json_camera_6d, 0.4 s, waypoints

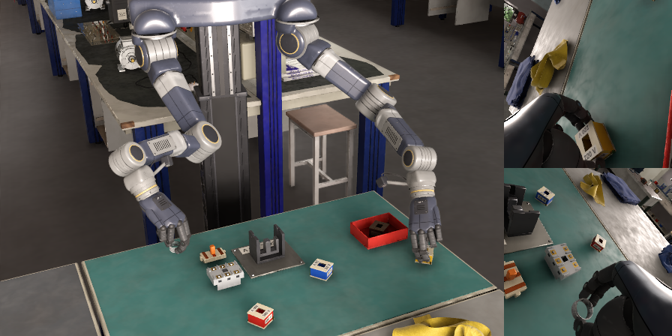R -189 186 1622, 4 90 44, 79 24 -56, 23, tips 15 28 124, 24 66 125, 6 65 124, -10 43 56, -22 41 51. L 439 212 1699, 28 89 35, 32 -43 84, 40, tips 15 -19 125, 23 -74 125, 6 -74 125, -10 -40 66, -22 -39 60. Base. Camera 975, -3 -90 -44
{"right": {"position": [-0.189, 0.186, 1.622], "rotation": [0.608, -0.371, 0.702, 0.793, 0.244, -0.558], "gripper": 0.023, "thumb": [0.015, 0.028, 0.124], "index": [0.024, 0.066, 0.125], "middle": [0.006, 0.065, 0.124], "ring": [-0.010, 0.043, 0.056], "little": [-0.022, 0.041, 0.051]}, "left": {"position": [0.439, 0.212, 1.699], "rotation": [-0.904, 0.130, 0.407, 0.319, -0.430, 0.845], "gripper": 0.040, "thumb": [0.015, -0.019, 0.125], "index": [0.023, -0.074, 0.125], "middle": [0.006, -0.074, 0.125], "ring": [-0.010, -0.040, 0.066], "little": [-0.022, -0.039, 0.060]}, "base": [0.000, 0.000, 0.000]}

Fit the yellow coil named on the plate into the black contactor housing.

{"right": {"position": [-0.189, 0.187, 1.622], "rotation": [0.608, -0.373, 0.701, 0.793, 0.244, -0.559], "gripper": 0.007, "thumb": [0.018, 0.041, 0.121], "index": [0.022, 0.057, 0.123], "middle": [0.006, 0.061, 0.123], "ring": [-0.010, 0.043, 0.056], "little": [-0.021, 0.041, 0.052]}, "left": {"position": [0.438, 0.213, 1.699], "rotation": [-0.904, 0.130, 0.407, 0.318, -0.430, 0.845], "gripper": 0.031, "thumb": [0.016, -0.029, 0.122], "index": [0.023, -0.068, 0.124], "middle": [0.006, -0.068, 0.124], "ring": [-0.010, -0.040, 0.065], "little": [-0.022, -0.039, 0.059]}, "base": [0.000, 0.000, 0.000]}
